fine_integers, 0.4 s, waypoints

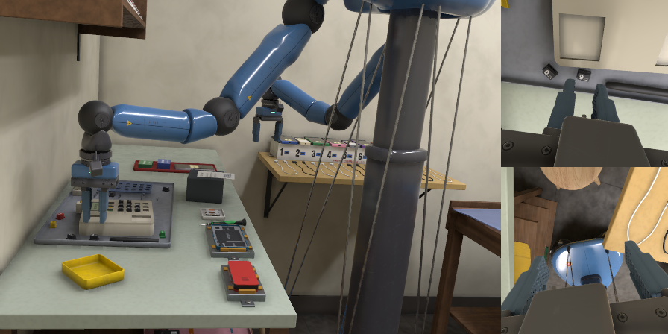R 567 -65 136, 0 0 -100, 0 -100 0, 94. L 65 772 62, 0 -1 -100, -47 -88 1, 24. Base. Camera -1040 1137 441, 80 -57 -21, -56 -82 8
56687,-6522,13623,31415,1,2,9400,6540,77166,6222,30372,-7614,91,2422,0,0,0

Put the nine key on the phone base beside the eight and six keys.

56729,-6561,13593,31415,0,-3,9400,6590,77275,2669,30218,-8599,-10,2422,0,6,4
